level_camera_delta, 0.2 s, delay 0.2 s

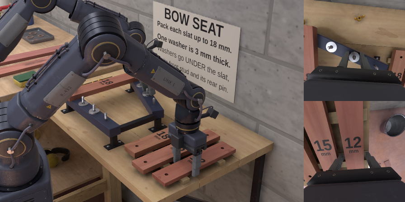R 93 708 999, 0 100 0, 60 0 -80, 70. L -16 645 1371, 19 97 15, 60 0 -80, 33. Base. Camera 735, 0 45 89, 100 1 0

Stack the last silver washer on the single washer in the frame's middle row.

R500500500500500500460 L500501500500500500515 B500500500
